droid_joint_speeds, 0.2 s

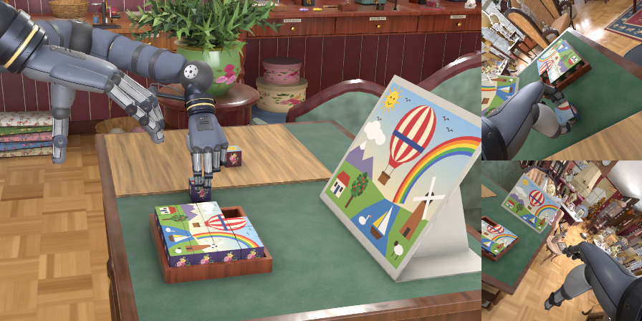R joints 77 60 -39 134 74 -92 47, 444 -195 313, 20 6 -98, 93 32 21, 96, tips 15 -12 123, 21 106 124, 4 106 125, -13 107 122, -28 104 102. L joints 66 75 -77 97 115 -59 -61, 478 340 50, 0 0 -100, -33 94 0, 36, tips 15 -20 124, 24 -71 126, 6 -71 125, -10 -40 65, -21 -39 58. Torso joints 596. Camera 670 -951 578, -8 93 -35, 100 9 2

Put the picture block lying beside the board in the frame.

[0.00, 0.00, 0.00, -0.01, 0.00, 0.00, -0.01, 0.00, 0.000, 0.000, 0.000, 0.000, 0.000, 0.000, 0.000, 0.000, 0.000, 0.000, 0.000, 0.000, 0.000, 0.000, 0.000, 0.24, -0.02, 0.20, 0.05, 0.03, -0.35, 0.24, 0.78, 0.000, 0.000, 0.000, -0.002, 0.011, -0.002, 0.000, 0.007, -0.002, 0.000, 0.000, -0.006, 0.001, 0.000, -0.007, 0.000]
